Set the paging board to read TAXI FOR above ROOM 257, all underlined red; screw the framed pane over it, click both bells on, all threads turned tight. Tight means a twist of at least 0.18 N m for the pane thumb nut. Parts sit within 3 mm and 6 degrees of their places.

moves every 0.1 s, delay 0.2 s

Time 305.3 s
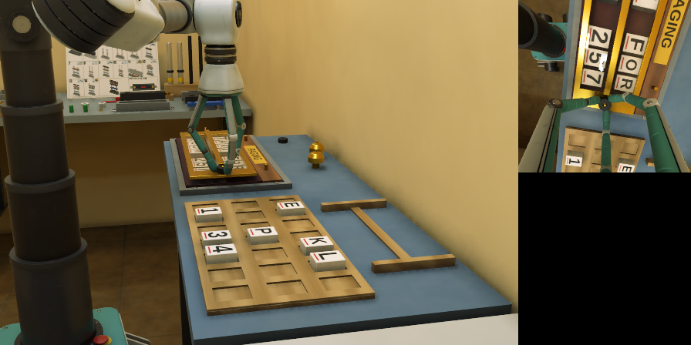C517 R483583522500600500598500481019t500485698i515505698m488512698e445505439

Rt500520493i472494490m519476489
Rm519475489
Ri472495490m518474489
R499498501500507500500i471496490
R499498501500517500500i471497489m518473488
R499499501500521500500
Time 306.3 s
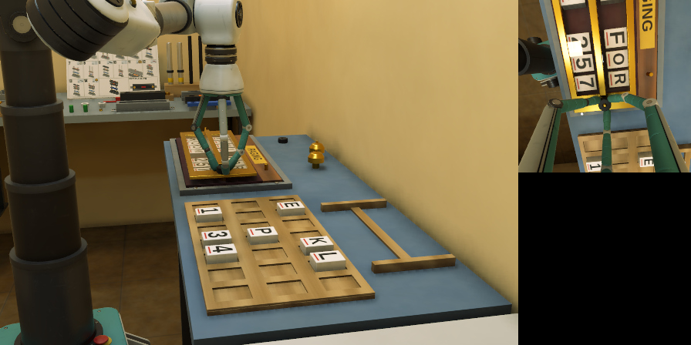C517 R483583522500600500589501455019t500485698i515504698m488513698e443507441

hold
R500498500500503500500i469500489m523481488
R500498500500509500500
R500499500499515500500
R500499500499514499500i468501489
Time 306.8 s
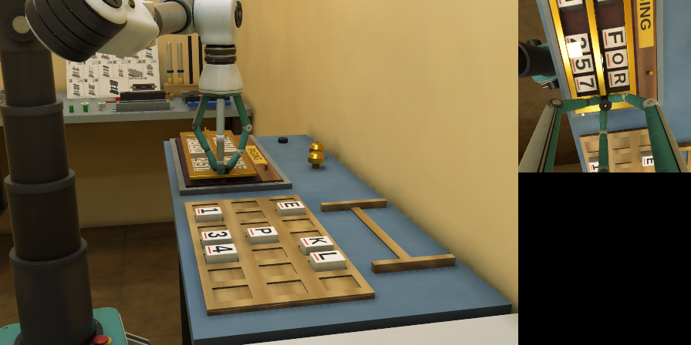C517 R483583522499600500588501453018t500486698i515505698m484506699e443508441

hold
Rt501517494i466503488
R501498500500502500500
hold
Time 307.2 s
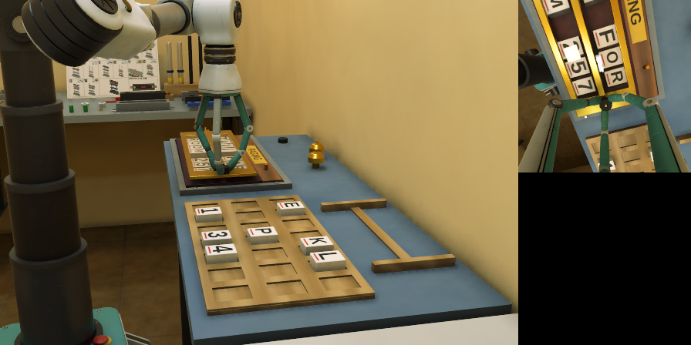C517 R482583522500600500582500442019t500486698i516505698m485509699e441509442

hold
hold
Rt500508497i486498496m512488495
Rt500499500i501500500m501500500
Ri501501500m499500500
